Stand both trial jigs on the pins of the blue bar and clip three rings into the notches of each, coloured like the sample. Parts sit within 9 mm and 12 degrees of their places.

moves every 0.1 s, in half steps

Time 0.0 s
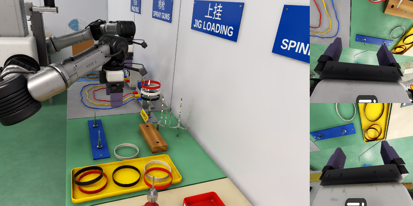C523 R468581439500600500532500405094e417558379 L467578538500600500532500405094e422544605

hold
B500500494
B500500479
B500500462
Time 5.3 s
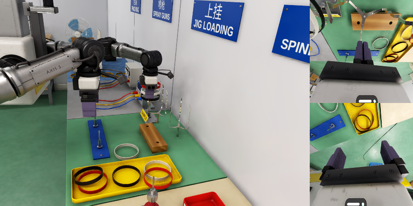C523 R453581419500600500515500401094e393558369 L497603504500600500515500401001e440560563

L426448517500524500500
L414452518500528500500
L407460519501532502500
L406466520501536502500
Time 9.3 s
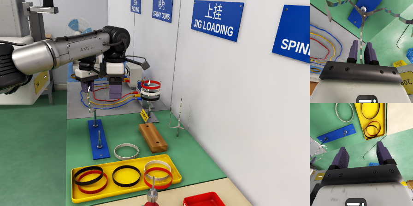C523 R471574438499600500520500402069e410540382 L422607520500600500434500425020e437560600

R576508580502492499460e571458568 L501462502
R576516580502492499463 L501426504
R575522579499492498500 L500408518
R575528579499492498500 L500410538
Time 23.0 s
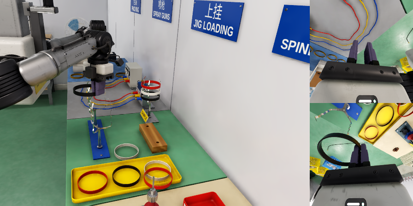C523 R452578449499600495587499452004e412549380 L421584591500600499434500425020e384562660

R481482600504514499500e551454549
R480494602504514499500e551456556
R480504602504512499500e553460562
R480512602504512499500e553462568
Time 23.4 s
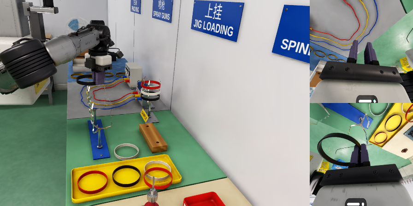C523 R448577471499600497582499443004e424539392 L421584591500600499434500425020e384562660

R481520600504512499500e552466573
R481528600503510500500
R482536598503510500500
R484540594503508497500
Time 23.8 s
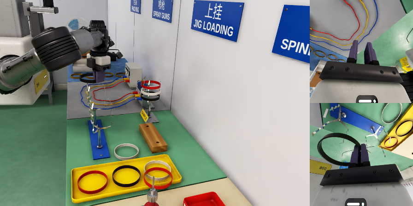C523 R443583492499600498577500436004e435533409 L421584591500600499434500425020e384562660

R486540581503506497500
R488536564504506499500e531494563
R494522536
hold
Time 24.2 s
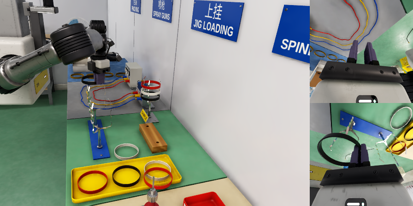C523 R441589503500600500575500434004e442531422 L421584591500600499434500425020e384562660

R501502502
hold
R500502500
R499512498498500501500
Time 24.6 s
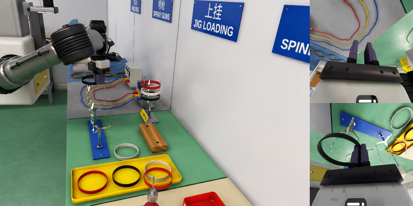C523 R441590503500600500575500434004e442531422 L421584591500600499434500425020e384562660

R500526497497500500500
R500538500
R500546500
R500550500
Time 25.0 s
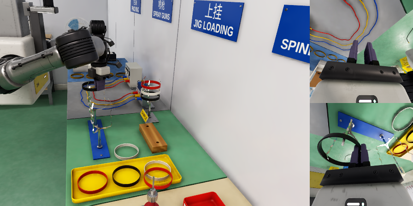C523 R441598503500600499575500434004e444535423 L421584591500600499434500425020e384562660

R500550500
R500548500
R502544499501500502500e510522502
R506542492504500505500e505524491
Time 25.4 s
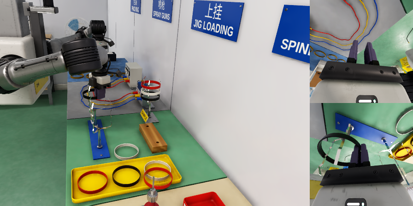C523 R441608503499600500575501434004e447540424 L421584591500600499434500425020e384562660

R511538488508500509500
R511534491515500516500
R505530496519500520500
R498528501519500520500
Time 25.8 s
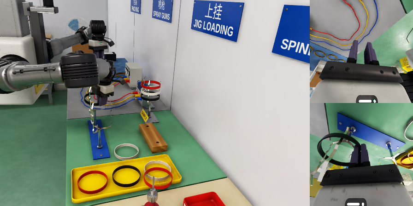C523 R443615501488599510574515435004e447549418 L421584591500600499434500425020e384562660

R494528505516500520500
R489522512511500514500
R484512515
R485504513495500494500
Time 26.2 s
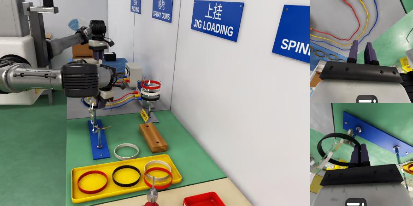C523 R440619504479596518572528437004e448556416 L421584591500600499434500425020e384562660

R492500506489500486500
R503498497485500481500
R511500491481500480500
R509502492479500478500e506464536
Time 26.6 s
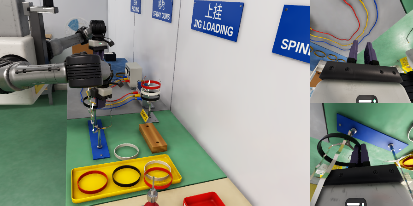C523 R441619503492600506575510434004e449551421 L421584591500600499434500425020e384562660

R503504497482500481512
R498502501490500488500
R498502501496500495500
hold
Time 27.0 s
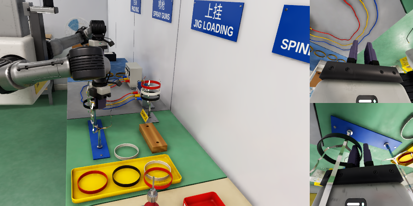C523 R441620503500600499575500434016e450546427 L421584591500600499434500425020e384562660

hold
hold
hold
hold
R499464498
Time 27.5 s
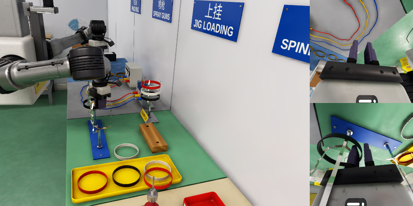C523 R441620503500600499575500434016e450546427 L421584591500600499434500425020e384562660

R500426500
R502402499
R504396499e470442486
R515400496
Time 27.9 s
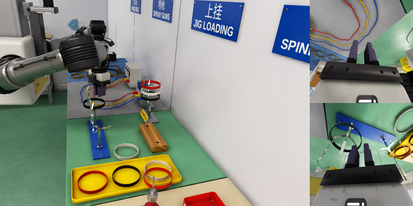C523 R441601503500600500575500434016e445536423 L421584591500600499434500425020e384562660

R534412491500498500500
R563442479500496500500
R590474468500494500500
R598504456500492500500
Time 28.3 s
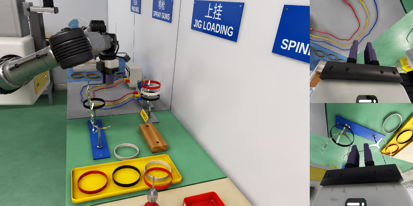C523 R451588500500600500576500436016e442534418 L421584591500600499434500425020e384562660

R593524450500492500500e500530474
R585544443499492498500
R577558439499490498500
R566570438500490500500
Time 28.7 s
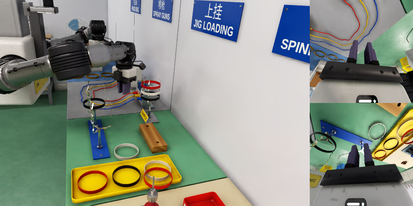C523 R471594489500600500580500441016e442542412 L421584591500600499434500425020e384562660

R559576439500490500500
R552580440499490498500e496544473
R544584440500490497500e494542474
R534586441502490499500e494540477
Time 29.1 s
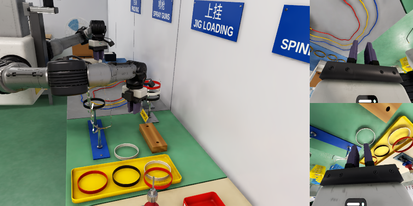C523 R484612474500600500585500448016e441553406 L421584591500600499434500425020e384562660

R529590440500490500500e491546474
R522590441499492498500e491544476
R513590443499494498500
R501584450500494500500
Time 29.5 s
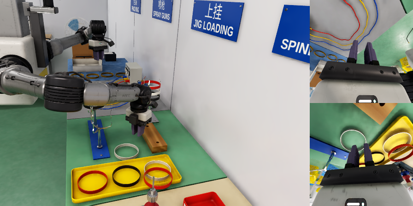C523 R489629463500600500588500453016e439562401 L421584591500600499434500425020e384562660

R493570457500494500500
R493540475
R498514491
hold
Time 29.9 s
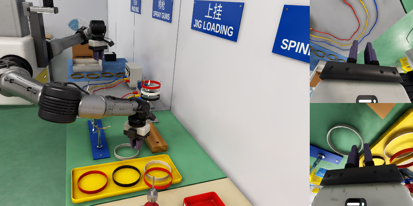C523 R488642456500600500590500456016e438567398 L421584591500600499434500425020e384562660

hold
R498522501
R500544500
R500552500e506516508
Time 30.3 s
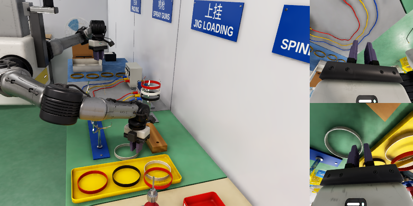C523 R488646456500600500590500456016e438569399 L421584591500600499434500425020e384562660

R500542500500500500484
R500526500
R500512500
R501504502
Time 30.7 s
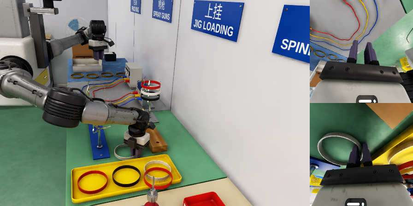C523 R488652456500600500590500456011e439572400 L421584591500600499434500425020e384563660

hold
hold
hold
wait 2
R501464504
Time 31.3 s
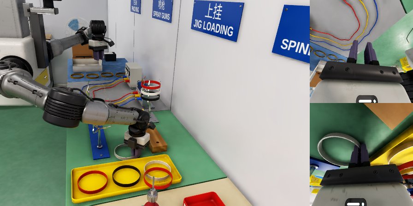C523 R488652456499600500590500456004e440572400 L421584591500600499434500425020e384563660

R505428509502502499500
R512408521500504500500
R517408533500506500500e510458515
R515406544500508500500e515456524
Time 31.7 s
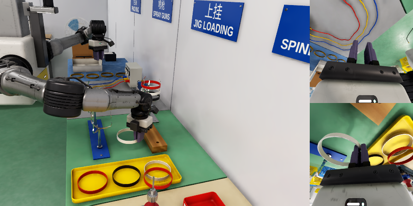C523 R490635460500600500588500453004e440564401 L421584591500600499434500425020e384562660

R511408545500510500500e514456527
R504410543498510501500e512458527
R498408545500510500500e509454526
R492412550500512500500e508454529
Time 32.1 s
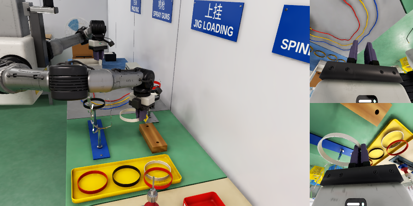C523 R491613471500600500584500446004e442555406 L421584591500600499434500425020e384562660

R482414554501512502500e506456526
R472418554501512502500e504454527
R462422554500512500500e502458524
R449430555500512500500e499458524
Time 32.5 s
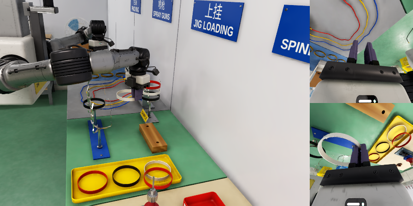C523 R485597482500600500579500439004e443545412 L421584591500600499434500425020e384562660

R439440555500512500500
R428452554500510500500
R420464550501510502500
R412478544501510502500
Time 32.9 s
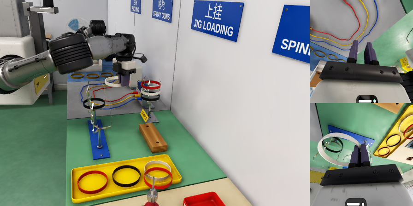C523 R470586493500600500574500433004e442537416 L421584591500600499434500425020e384562660

R406490540500510500500e494470515
R403502536498510501500e495472517
R405514529500508503500e497478515
R414522518501506502500
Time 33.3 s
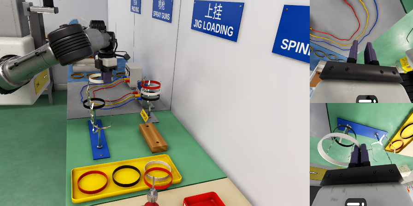C523 R450586500500600500569500428004e441531420 L421584591500600499434500425020e384562660

R429524511501506502500
R459516507
R487506503
hold
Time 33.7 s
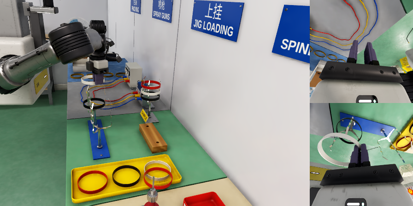C523 R440589502500600500567500426004e441530421 L421584591500600499434500425020e384562660

hold
R501512502
R501528502499498498500
R500540500
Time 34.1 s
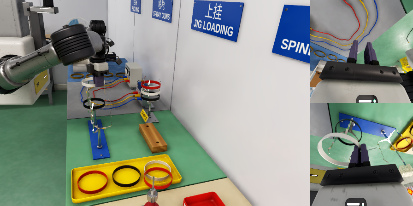C523 R440593502500600500568500426004e442532422 L421584591500600499434500425020e384562660

R500548500500498500500
R501554502500494500500e515522509
R504556502500490500500e516524513
R503554503500490500500
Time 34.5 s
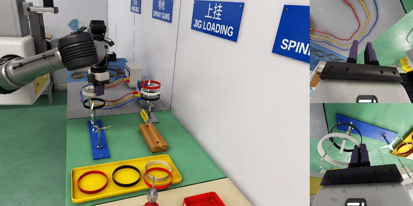C523 R441605503500600500571500430004e445537424 L421584591500600499434500425020e384562660

R503550503500490500500
R501538502
R501522502500496500512
R501510502
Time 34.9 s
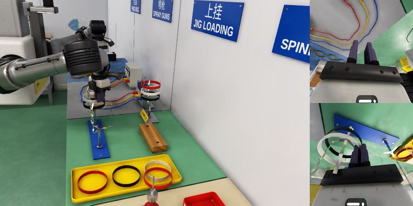C523 R441612503500600500574500433004e448541425 L421584591500600499434500425020e384562660

hold
hold
hold
hold
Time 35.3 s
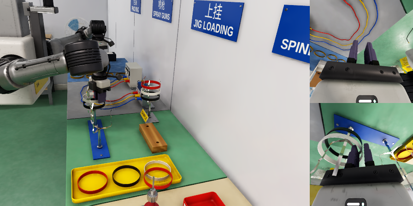C523 R441612503500600500574500433016e448542425 L421584591500600499434500425020e384562660

hold
hold
R500464500
R500424500
R503402497e471448487
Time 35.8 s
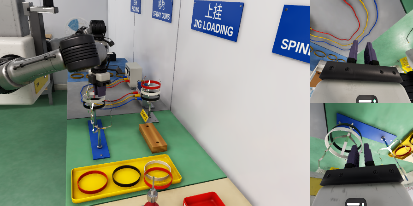C523 R441601503500600500574500433016e446538424 L421584591500600499434500425020e384562660

R509402492e469452484
R536428471500504500500e471478464
R565462447500508500500e475506448
R580490430498512501500e477522441
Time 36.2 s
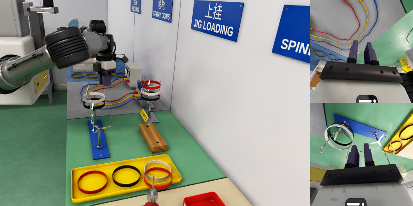C523 R451588495500600500572500430016e440533416 L421584591500600499434500425020e384562660

R580504424497512500500e480528444
R576516422499514498500e481530448
R575524421499516498500
R572532420499516498500
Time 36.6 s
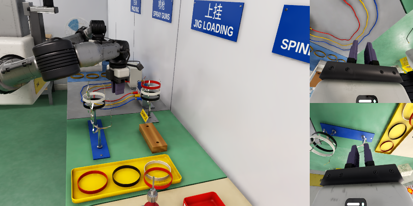C523 R465591481500600499565499424016e436539405 L421584591500600499434500425020e384562660

R570538422499516498500
R568542421499516498500
R564546424499516498500e490530475
R563552425499516498500e492526481
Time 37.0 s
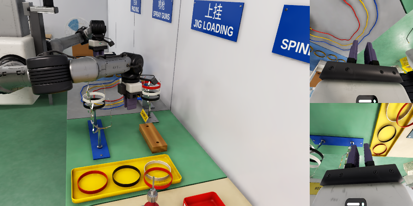C523 R482601462500600499554499416016e433547398 L421584591500600499434500425020e384562660

R561554427499518498500e495528484
R559558426497518497500e497530487
R555562429497516497500e500530490
R552568431499514498500
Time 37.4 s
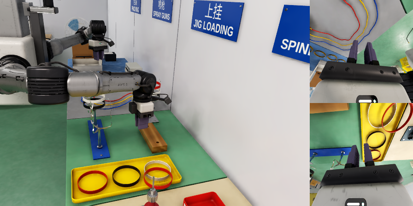C523 R494614446501600498543498410016e433553395 L421584591500600499434500425020e384562660

R551572435499514498500
R547578438499514498500
R543580442499512498500
R535578451499510498500e513530510
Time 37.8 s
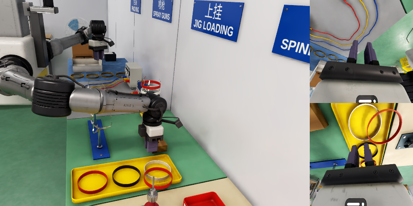C523 R503628435501600497535497406016e435561395 L421584591500600499434500425020e384562660

R526566463499508498500
R515540480
R505514493
hold
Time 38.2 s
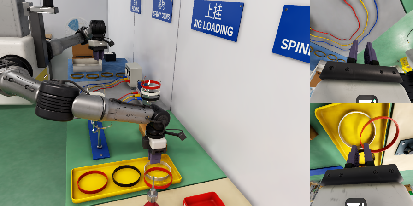C523 R506637429501600497532496405016e436565397 L421584591500600499434500425020e384562660

hold
hold
hold
R500524500
R502546499
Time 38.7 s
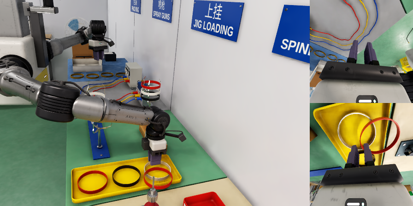C523 R507641429501600496532496405016e437566397 L421584591500600499434500425020e384562660

R500552500
R500542500500500500484
R502526499
R500512500
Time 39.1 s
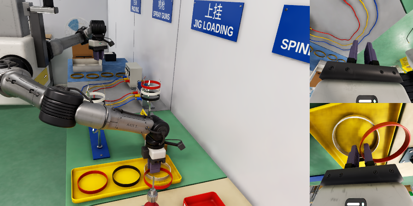C523 R507648429501600496532496405016e438570398 L421584591500600499434500425020e384562660

hold
R500502500
hold
hold
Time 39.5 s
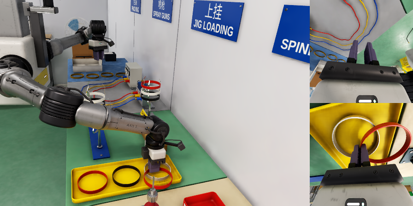C523 R507648429501600496532496405004e438571398 L421584591500600499434500425020e384562660

R500500500
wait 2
R495462504502498499500
R490422510500494500500e486460486
R480402519500486500500e480448482
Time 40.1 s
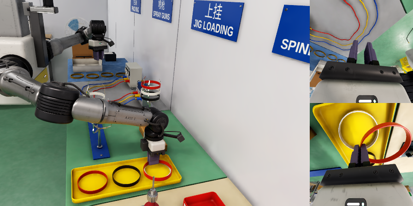C523 R505638431502600497535496406004e436567397 L421584591500600499434500425020e384562660

R469404528501480502500
R458408537501476502500
R455408542500472503500
R451412548500468503500
